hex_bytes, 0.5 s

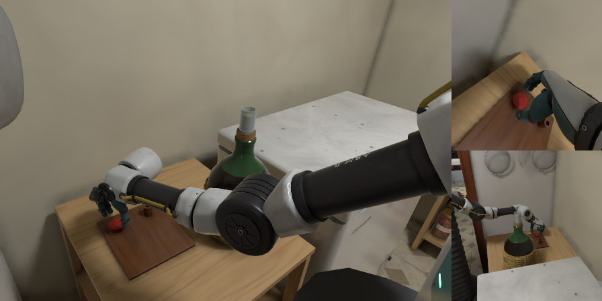R -252 562 597, 0 100 0, -81 0 59, 56, tips 15 11 124, 24 82 125, 6 82 125, -10 40 66, -21 39 60. Base. Camera 608, 4 49 87, 100 -7 0

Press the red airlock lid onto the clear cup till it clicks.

7F97F98E680080080096980284C8008007958007FF796801800800800800800800800800800
